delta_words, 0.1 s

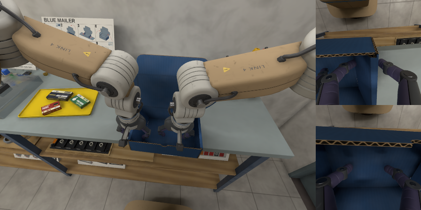R 63 473 279, -4 98 22, -99 -7 10, 64, tips 0 -40 146, 0 41 147. L -85 462 273, -1 99 14, -99 -3 12, 42, tips 0 27 146, 0 -32 148. Base. Head 6 47. Camera 1345, 0 73 68, 100 0 0

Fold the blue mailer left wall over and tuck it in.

R right 1 down 12 away 1 tipleft 2 open 7t500493502i500499500 L down 3 tipaway 0 close 6t500500500i500506499 B500500500 E500500
